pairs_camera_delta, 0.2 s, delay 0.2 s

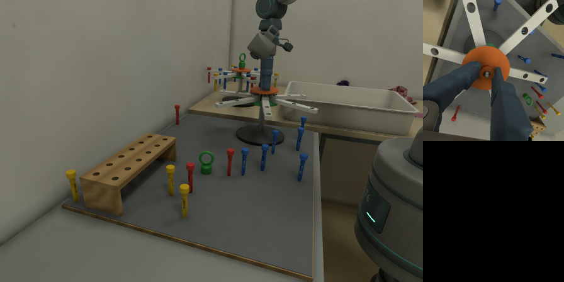R 185 -186 928, -2 95 31, -7 31 -95, 27. Base. Camera 409, 3 -91 -41

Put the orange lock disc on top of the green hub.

position x=+0 y=+10 z=+4 rotation rx=+0.0 ry=-0.1 rz=+0.2 grip=-13 | base forward=+0 left=+0 turn_left=+0.0
